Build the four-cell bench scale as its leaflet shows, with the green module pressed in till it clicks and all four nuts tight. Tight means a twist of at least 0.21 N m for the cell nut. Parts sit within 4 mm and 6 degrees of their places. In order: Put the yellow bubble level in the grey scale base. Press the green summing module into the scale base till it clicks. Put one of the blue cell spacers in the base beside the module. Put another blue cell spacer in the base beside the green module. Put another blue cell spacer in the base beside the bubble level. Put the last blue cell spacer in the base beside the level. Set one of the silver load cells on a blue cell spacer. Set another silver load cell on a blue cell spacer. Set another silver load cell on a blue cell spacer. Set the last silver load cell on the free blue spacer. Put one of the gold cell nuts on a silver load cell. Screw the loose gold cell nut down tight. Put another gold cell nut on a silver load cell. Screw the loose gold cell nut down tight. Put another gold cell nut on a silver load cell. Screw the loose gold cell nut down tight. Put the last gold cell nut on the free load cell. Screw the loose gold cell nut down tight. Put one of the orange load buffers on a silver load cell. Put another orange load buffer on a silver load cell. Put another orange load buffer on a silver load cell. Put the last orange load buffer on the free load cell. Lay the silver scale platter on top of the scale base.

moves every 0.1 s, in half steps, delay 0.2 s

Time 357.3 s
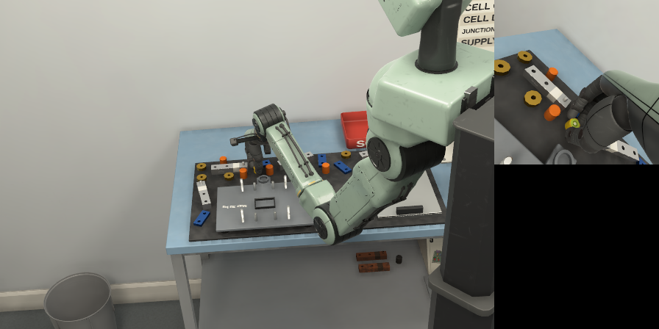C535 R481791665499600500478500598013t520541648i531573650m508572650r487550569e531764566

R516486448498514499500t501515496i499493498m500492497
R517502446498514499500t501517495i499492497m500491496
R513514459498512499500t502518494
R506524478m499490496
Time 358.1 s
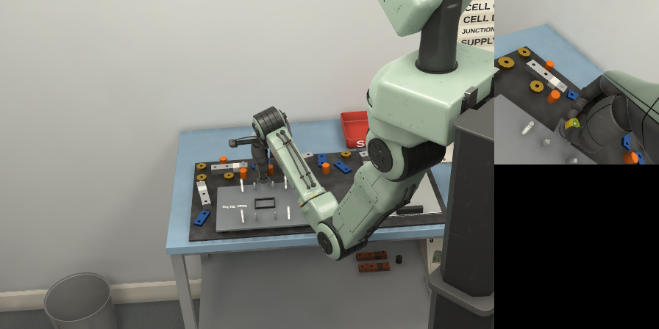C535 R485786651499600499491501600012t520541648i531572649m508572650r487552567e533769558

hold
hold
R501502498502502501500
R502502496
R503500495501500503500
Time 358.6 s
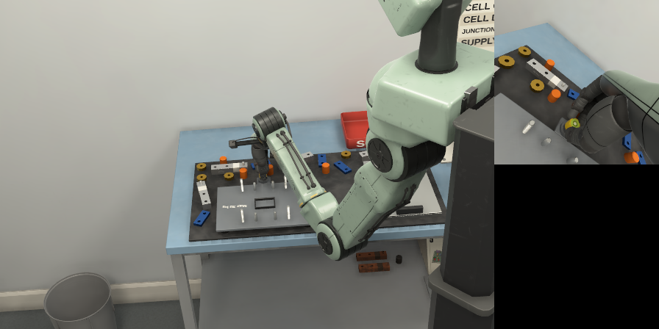C535 R485787651499600499491501600012t520541648i530573649m508572650r487552567e533769557

R502504496501500503500
R501510498
R498510499
R500510500
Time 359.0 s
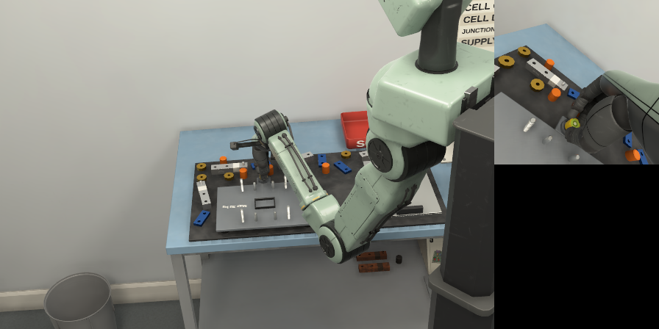C535 R486787651498600500492500600012t520541648i530573649m508572650r487552567e534770556

R500508500
Rt501514496i499493498m500492497
Rt500512497m500493497
hold
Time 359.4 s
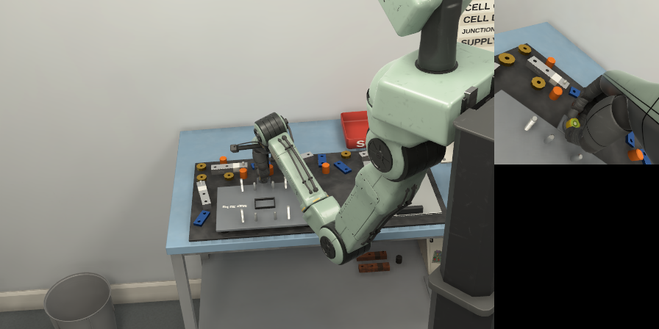C535 R486789651498600500492500600012t520541648i531573650m508572650r487552567e534770555

Ri499494498
Rt500506498i499497499m500497499
Rt500501500i500501500m500500501
Rt500499500m500501500
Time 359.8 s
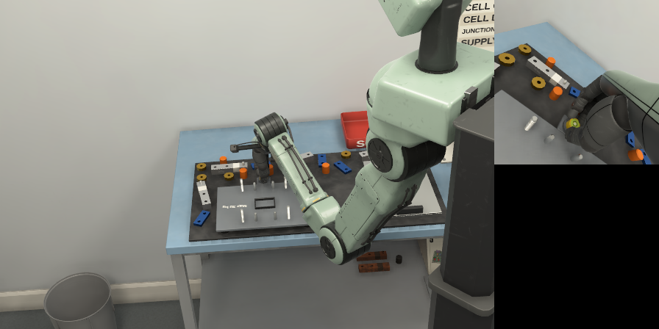C535 R486789651498600500492500600012t520540649i531572649m508572650r487552567e534770555

Ri500501500m500501500
Ri500501500m500501500
Rt500499500i500501500m500502500
Rt500495499i500505500m500506500r500500501
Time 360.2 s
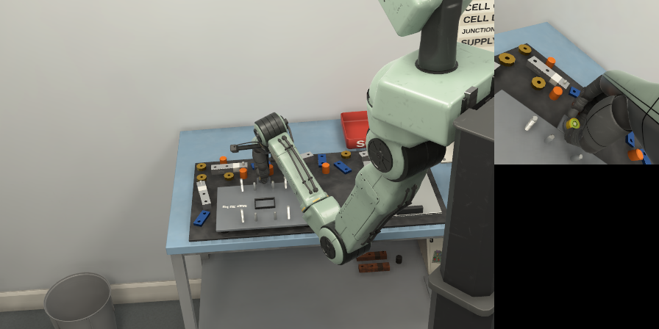C535 R486789651498600500492500600016t520539649i531574650m508573650r487552567e534770555

Rt500490499i500508500m500511500r500498505
Rt500489500i500511500m500515500r500499506
Rt500489500i500512500m500513500r500499506
Rt500489500i500512500m500510500r500499506
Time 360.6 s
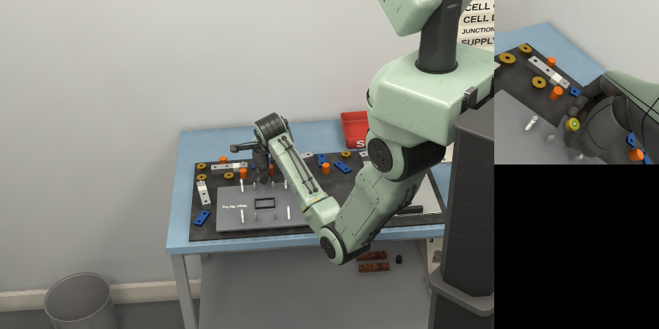C535 R486789651498600500492500600026t520534648i531579650m508579650r487551569e534770555

Rt500491500i500509500m500506500r500498505
Ri500504500r500498504
hold
hold
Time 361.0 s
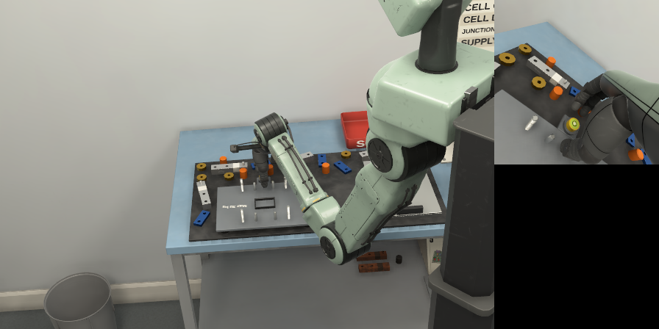C535 R486789651498600500492500600054t519521648i531594650m508594650r487549577e534770555

Rr500500501
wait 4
R503494499
R503484499
R512466503500506500500
R530448507500514500500
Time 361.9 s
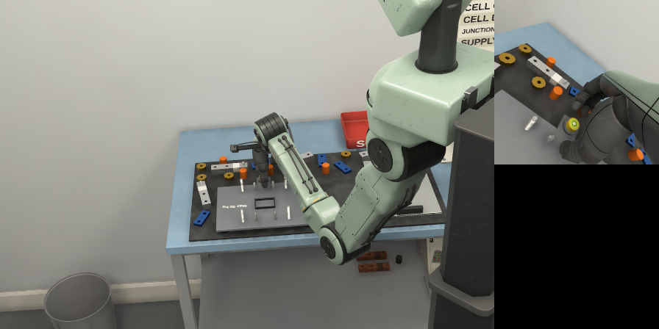C535 R486789651498600500492500600058t519518648i531595650m508595650r487548580e534770555

R554446512500524500500
R577460519500534500500
R593476524499542497500
R599490525499544497500
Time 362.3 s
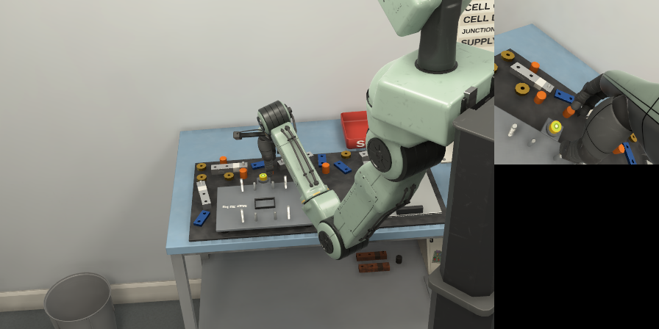C535 R490781652498600501499499600058t519518648i531595650m508595650r487548580e534769559

R603500525499546497500
R605502526499546497500
R605500526499546497500
R605500526499548497500
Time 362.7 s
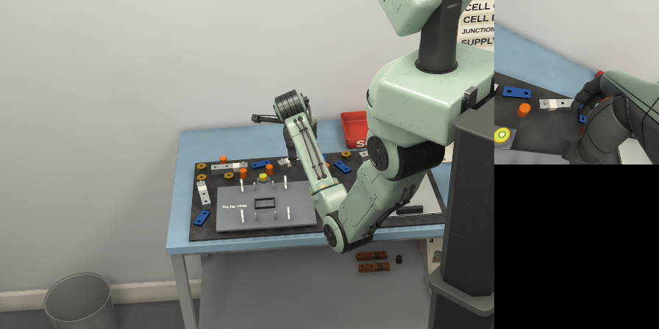C535 R514776657498600501534500594058t519518648i531595650m508595650r487548580e538768562

R603500525499546497500
R603502525499546497500
R603500527501546498500
R603500525500546500500
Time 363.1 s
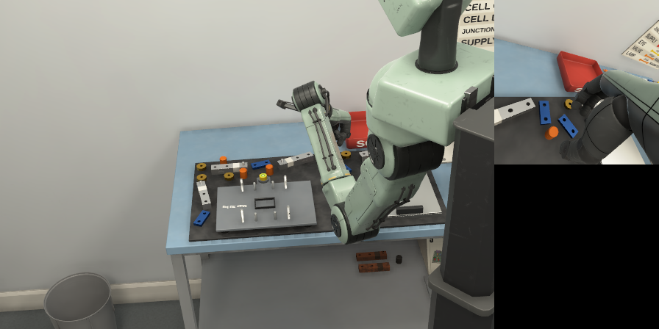C535 R537776663499600501565500576058t519518648i531595650m508595650r487548580e542766568

R603500525498546499500
R603500525499546497500
R604500527499546497500
R603500527499546497500
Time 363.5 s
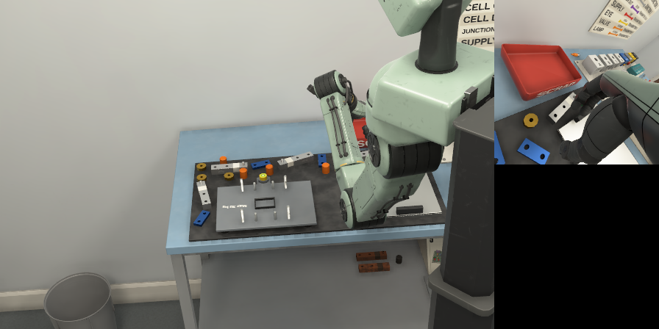C535 R560776668499600500587501549058t519518648i531595650m508595650r487548580e548761576

R597500524501544498500
R590502521501540498500
R574512517501532498500
R549530512501522498500
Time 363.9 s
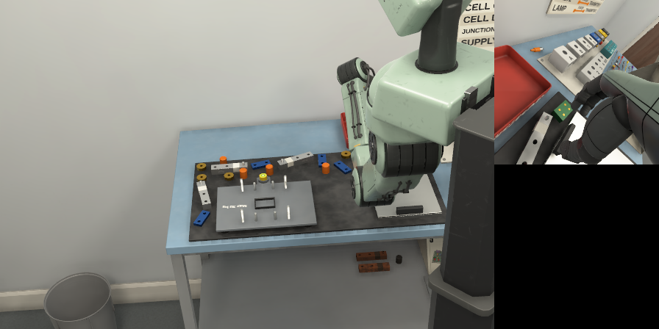C535 R582776674499600500599501516058t519518648i531595650m508595650r487548580e556754586

R528538507501512498500
R510532502
R500520500
R498510499500500500500
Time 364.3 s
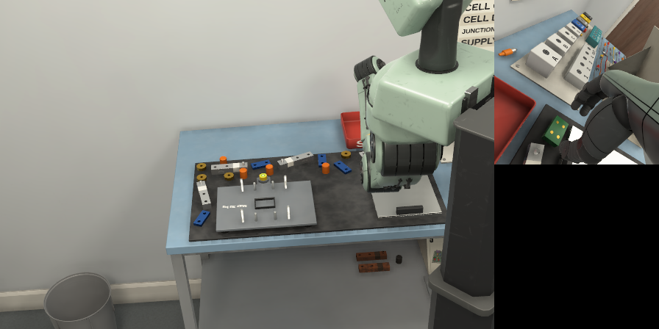C535 R595782677500600500600500497058t519518648i531595650m508595650r487548580e561749591

hold
hold
hold
R498506504500498500500
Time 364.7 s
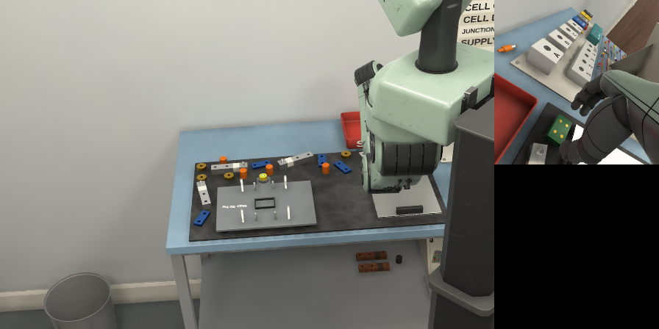C535 R595785677500600500600500497058t519518648i531595650m508595650r487548580e561749590

R498516510500496500500
R498530508
R499538502
R500534500
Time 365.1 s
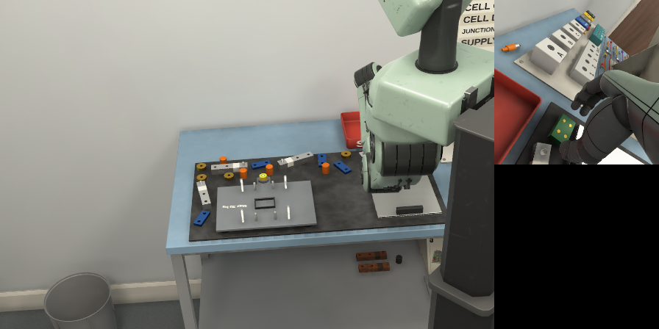C535 R594787678500600500600500499058t519518648i531595650m508595650r487548580e561749591

R500522500
hold
hold
R500500500
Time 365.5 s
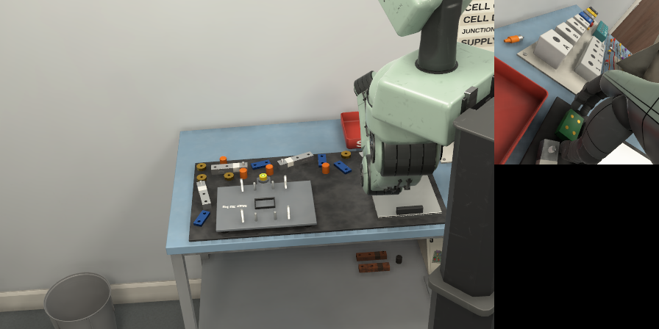C535 R595793678500600500600500499058t519518648i531595650m508595650r487548580e561750590

hold
Rt500502500i500499500m500499500
Rt500505500i500495500m500495500
hold
Rt500504500i500495500m500495500
Rt500503500i500495500m500495500
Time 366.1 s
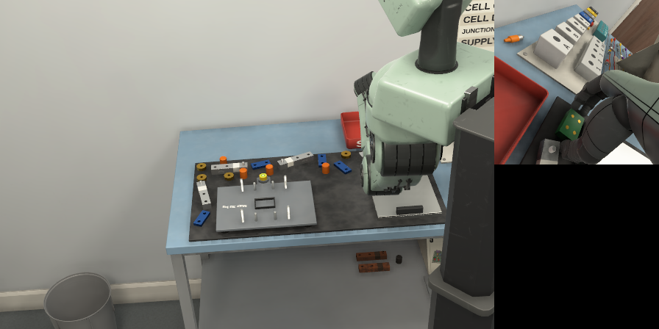C535 R595794678500600500600500499054t520520648i531593650m508593650r487548580e561750590

Rt500499500i500501500m500495500
Ri499500500m501500500
Rt501512498i499494499m500496498r500500498
Rt502526495i499487498m500491497r500500496
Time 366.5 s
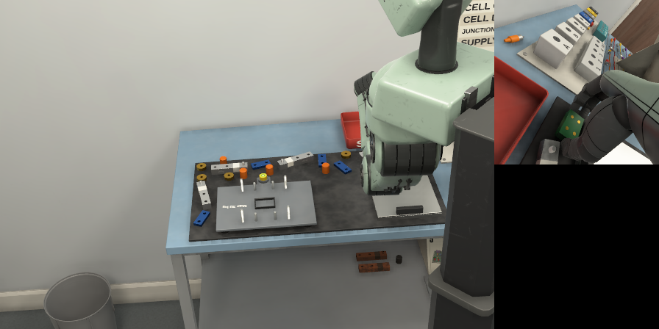C535 R595794678500600500600500499048t519521649i531590650m508587650r487548580e561750590

Rt503534492i499484497m499486496
Rt503532492m499486496r500500496
Rt503532491i498482496m499484495r500500497
R500498500r500500497
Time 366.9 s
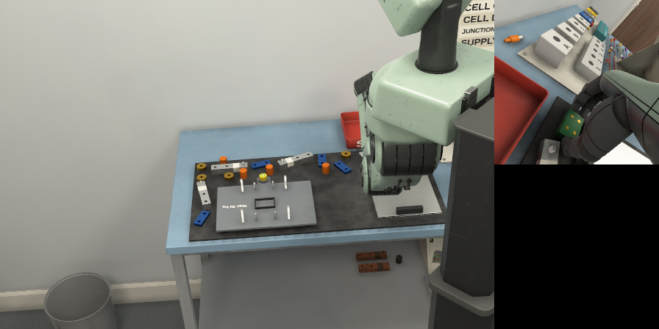C535 R594794678500600500600500499044t520525648i531588650m508588649r487548576e561750590

R500488500r500501497
R498474499
R496452498500496500500i499482496r500501497
R491434496500492500500
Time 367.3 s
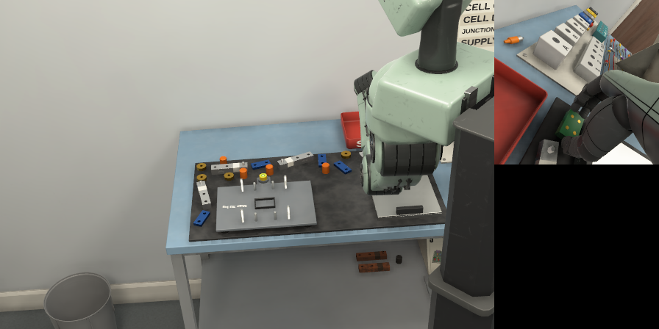C535 R594792678500600500600500499044t520525648i530588650m508587649r487549572e561750590

R477428487500482500500r500501497
R463432480500468500500
R445452472500454500500
R434474466500444500500r500502499
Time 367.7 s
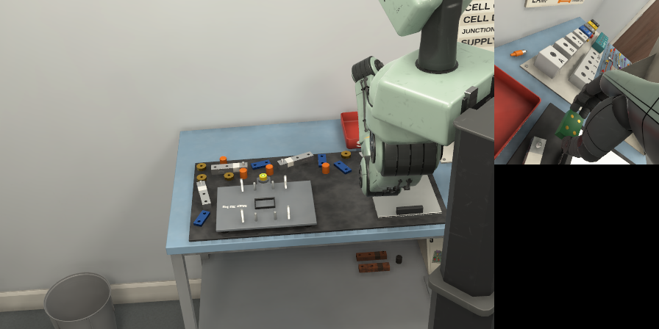C535 R591778676500600500600500510044t520525648i531588650m508587649r487550569e560751589

R427492463498438499500
R422498463498436499500
R421502462499434502500
R421502460499434502500
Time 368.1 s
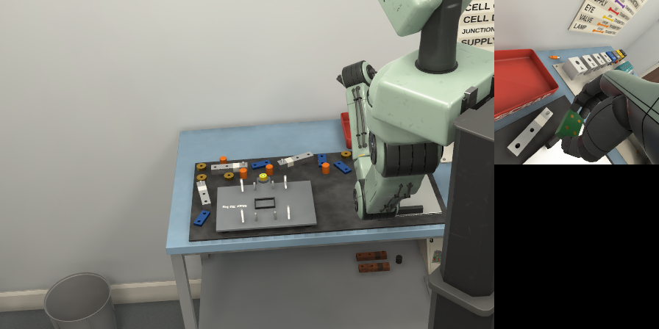C535 R576773669501600500586499551044t520525648i531588650m508587649r487552567e556760579

R421502460499434502500
R421502460499434502500
R421502460499434502500
R421502462499434502500
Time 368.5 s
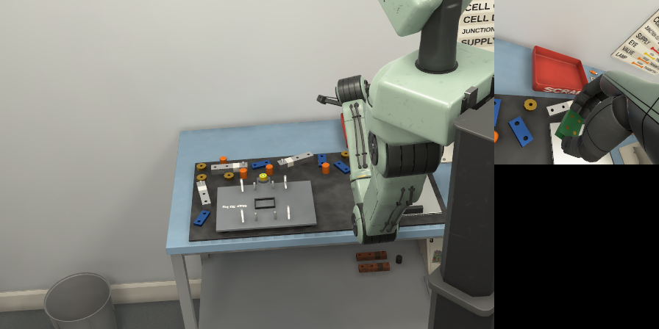C535 R559772661501600500551499586044t520525648i531588650m508587649r487552567e554768566

R421502462499434502500
R421502460499434502500
R421500460498434504500
R421500460498434504500
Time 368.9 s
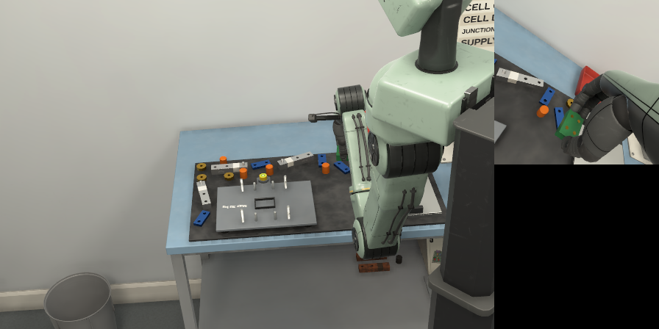C535 R541773652501600501503499600044t520525648i531588650m508587649r487552567e553772558

R421502462499434502500
R421502462497434501500
R421502462496434503500
R421500462498434504500
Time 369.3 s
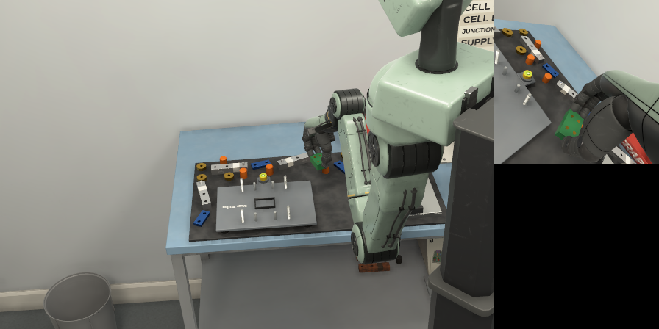C535 R524773643501600501454500589044t520525648i531588650m508587649r487552567e552773555

R421500460499434502500
R421502460497434501500
R421504462496434503500
R422510463496434503500
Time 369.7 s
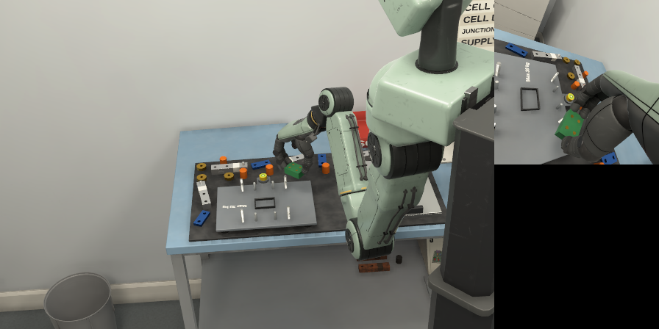C535 R507773635501600501417500556044t520525648i531588650m508587649r487552567e549772558

R430526466499442502500
R439542469499450502500
R456540477497464501500
R473530487497478501500
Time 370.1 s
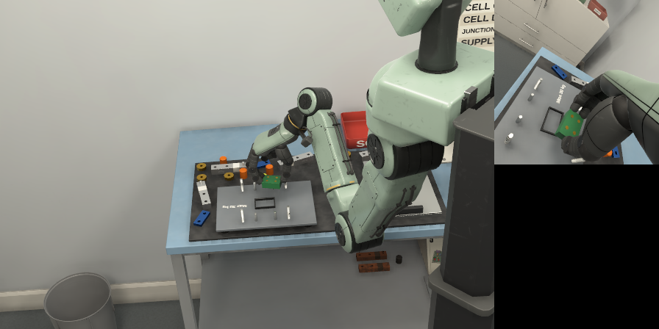C535 R491777627501600501401501512044t520525648i531588650m508587649r487552567e544769562

R488516497499490502500
R496506498
R501500498499500502500
hold
